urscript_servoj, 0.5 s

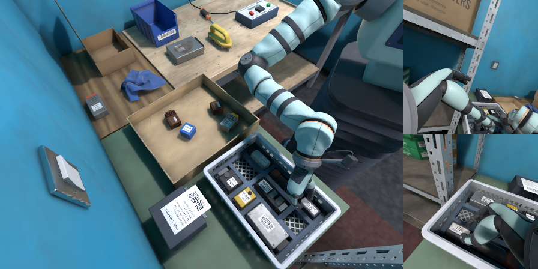R joints 40 41 -48 106 55 -82 122, 497 -101 952, 4 53 -85, 90 -39 -20, 12, tips 13 23 104, 13 58 105, 5 36 61. L joints 44 53 -29 108 109 -40 51, 489 74 1205, -17 -92 -37, -95 25 -18, 81, tips 13 10 103, 18 -89 104, 3 -89 105. Torso joints 345. Base. Camera 740 -234 1525, -42 -33 -84, -52 85 -7
servoj([0.6952, 0.7130, -0.8307, 1.8565, 0.9514, -1.4384, 2.1227]) # right
rq_move(218) # right
set_thumb([0.013, 0.023, 0.104]) # right
set_index([0.013, 0.058, 0.105]) # right
set_middle([0.005, 0.036, 0.061]) # right
servoj([0.7630, 0.9259, -0.5121, 1.8798, 1.8986, -0.6940, 0.8979]) # left
rq_move(0) # left
set_thumb([0.013, 0.010, 0.103]) # left
set_index([0.018, -0.089, 0.104]) # left
set_middle([0.003, -0.089, 0.105]) # left
set_torso([0.345])
set_base([0.000, 0.000, 0.0000])

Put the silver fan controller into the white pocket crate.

servoj([0.6621, 0.8716, -0.7220, 2.1331, 1.0682, -1.7116, 2.4280]) # right
rq_move(190) # right
set_thumb([0.012, 0.016, 0.105]) # right
set_index([0.012, 0.062, 0.106]) # right
set_middle([0.005, 0.036, 0.062]) # right
servoj([0.7627, 0.9268, -0.5121, 1.8815, 1.8974, -0.6933, 0.8991]) # left
set_base([0.000, 0.000, -0.0003])
